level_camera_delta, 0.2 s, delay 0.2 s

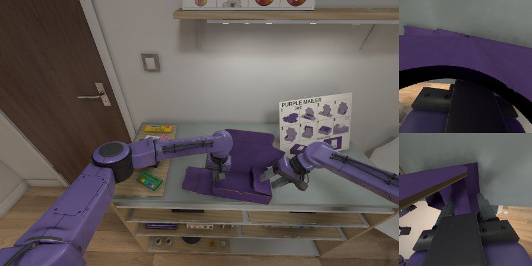R 279 576 374, -51 85 9, 84 52 -15, 56. L 72 604 415, -2 100 0, 98 2 -18, 3. Base. Head 14 41. Camera 1466, 0 65 76, 100 0 0

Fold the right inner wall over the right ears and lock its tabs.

R495514501493500461494 L501501500500500501497 B500500500
